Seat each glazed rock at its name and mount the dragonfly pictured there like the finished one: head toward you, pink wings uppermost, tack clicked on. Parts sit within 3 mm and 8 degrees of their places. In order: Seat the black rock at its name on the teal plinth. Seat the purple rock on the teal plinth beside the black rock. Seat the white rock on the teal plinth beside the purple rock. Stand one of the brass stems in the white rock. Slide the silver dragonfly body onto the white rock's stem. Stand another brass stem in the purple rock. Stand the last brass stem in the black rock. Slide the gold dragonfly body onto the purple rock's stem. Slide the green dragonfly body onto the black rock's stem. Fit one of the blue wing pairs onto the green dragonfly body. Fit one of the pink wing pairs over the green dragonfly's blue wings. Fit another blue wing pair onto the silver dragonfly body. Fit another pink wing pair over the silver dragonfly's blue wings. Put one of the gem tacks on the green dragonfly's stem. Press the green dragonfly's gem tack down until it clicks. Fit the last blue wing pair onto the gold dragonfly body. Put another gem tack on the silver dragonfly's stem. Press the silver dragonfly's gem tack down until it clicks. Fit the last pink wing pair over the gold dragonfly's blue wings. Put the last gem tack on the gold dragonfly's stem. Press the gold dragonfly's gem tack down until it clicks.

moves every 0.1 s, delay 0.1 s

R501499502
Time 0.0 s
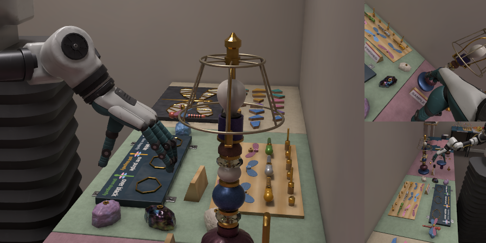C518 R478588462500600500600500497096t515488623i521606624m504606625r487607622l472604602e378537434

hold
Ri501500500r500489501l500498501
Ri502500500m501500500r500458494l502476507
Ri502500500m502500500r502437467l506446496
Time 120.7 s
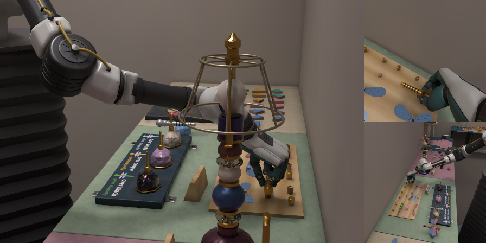C518 R546620514503598520599500484002t515534624i516556625m507545563r490541557l478541551e441552499

R499488501r500502499
hold
hold
hold
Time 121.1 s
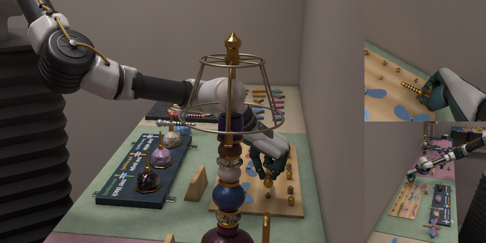C518 R545618514503598520599500484002t515534624i516556625m507545563r490543556l478541551e441550497

B502502499
B507509495
B514518488
B521528482
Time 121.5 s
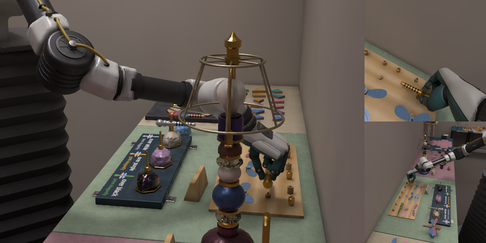C518 R545618515504598521598500483002t515534624i516556625m507545563r490543556l478541551e441550499

B528536478
B533542475
B537546471
B539549469
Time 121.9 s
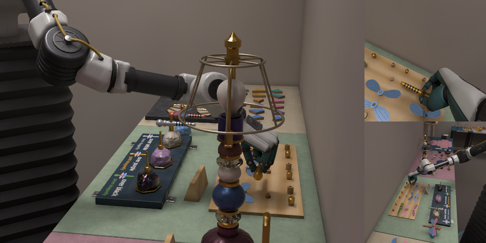C518 R541617525505598520597500476002t515534624i516556625m507545563r490543556l478541551e437551514

B540550469
B538548470
B536545471
B532540474
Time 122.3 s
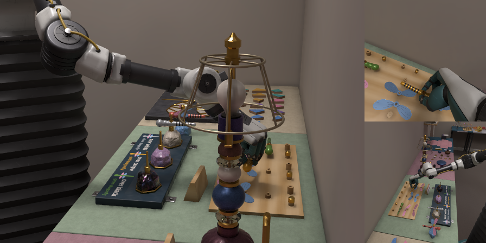C518 R537617538507598519594500466002t515534624i516556625m507545563r490543556l478541551e432550541

B528535478
B522528483
B514519489
B507509494
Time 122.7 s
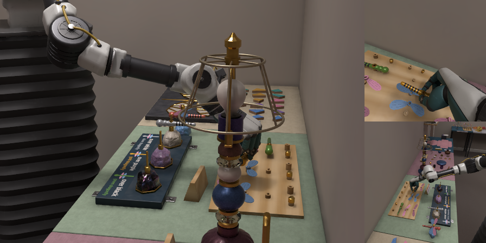C518 R536618546508598518592500460002t515534624i516556625m507545563r490543556l478541551e431551554

hold
hold
hold
hold
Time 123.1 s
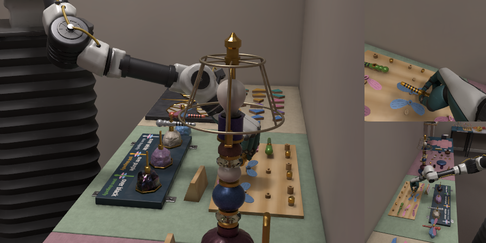C518 R536618544508598519592500460002t515534624i516556625m507545563r490543556l478541551e431550554

hold
hold
hold
hold
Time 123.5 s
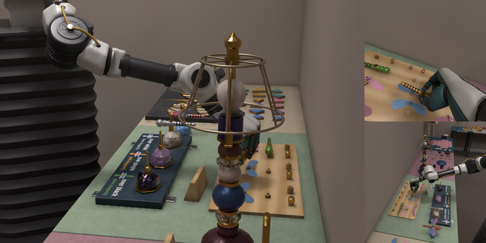C518 R536617546508598519592500460002t515534624i516556625m507545563r490543556l478541551e430550554

R496495501500502500500
R492490503500505500500
R486488505500509500500
R482488506500512500500
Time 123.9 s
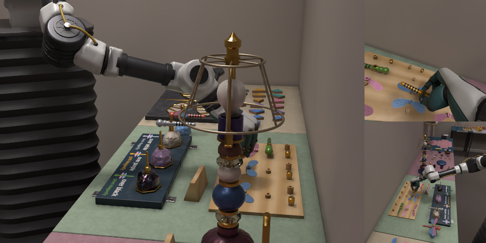C518 R533615546509598518589500454002t515534624i516556625m507545563r490543556l478541551e427548551

R477488507500515500500
R475487507500518500500
R474487508500519500500
R474488508500519500500
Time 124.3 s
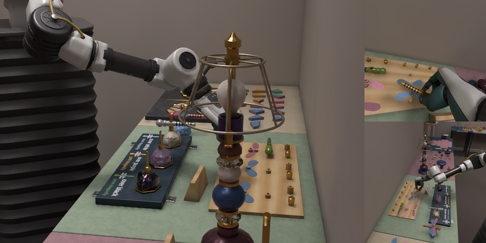C518 R523611548514598515576499435002t515534624i516556625m507545563r490543556l478541551e420543545

R474489508500519500500
R474489508500519500500
R474489508501519500500
R474490508501519501500
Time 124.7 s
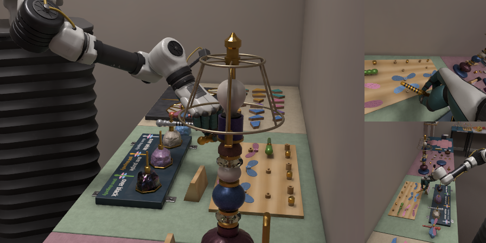C518 R513606551518598511556499417002t515534624i516556625m507545563r490543556l478541551e417537540

R474490508500518501500
R474490508500519501500
R474491508500519500500
R474491508500519500500
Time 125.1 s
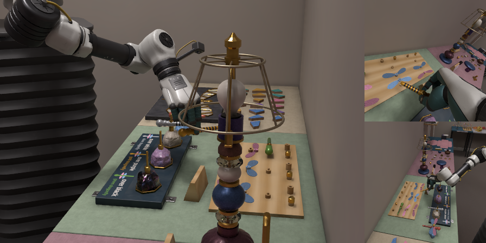C518 R504603553520598507535499406002t515534624i516556625m507545563r490543556l478541551e415535539

R474492509500519501500
R474492509500519501500
R475493509500519501500
R476493508500518501500
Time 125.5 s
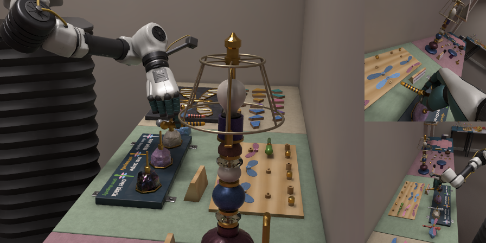C518 R492600557521598501506499400002t515534624i516556625m507545563r490543556l478541551e411540542

R479495508500516500500
R482497506500513500500
R487500505500510501500
R491502504500507501500
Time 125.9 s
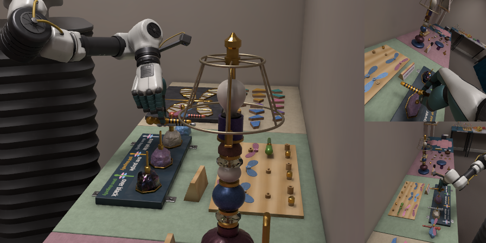C518 R484599559520598497487500401002t515534624i516556625m507545563r490543556l478541551e408546546

hold
R499500502
hold
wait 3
R502499502
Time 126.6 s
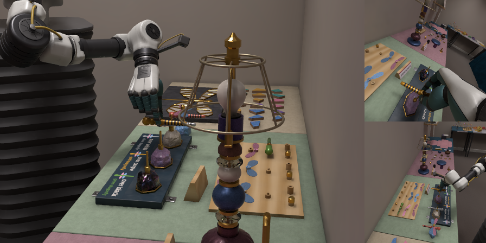C518 R483600559520598497484500401002t515534624i516556625m507545563r490543556l478541551e407548547

hold
hold
hold
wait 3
R501505502500502500500
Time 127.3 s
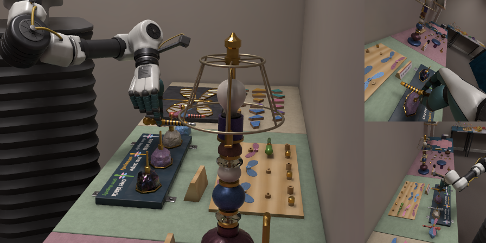C518 R483600559520598497484500401002t515534624i516556625m507545563r490543556l478541551e407549548

R501510504499503500500
R501510504
R500507503
R500505502500500500500
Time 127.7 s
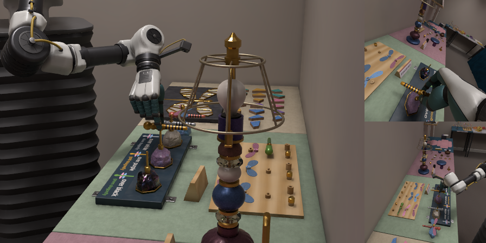C518 R483604560520598495481499402002t515534624i516556625m507545563r490543556l478541551e405556555

R500504501
R500502501
hold
hold
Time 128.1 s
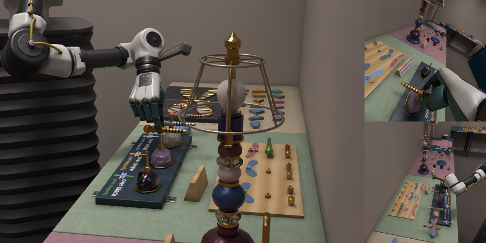C518 R483605560520598496481499402002t515534624i516556625m507545563r490543556l478541551e405557556

hold
R501505502
R501511501
R501514501
R500513502
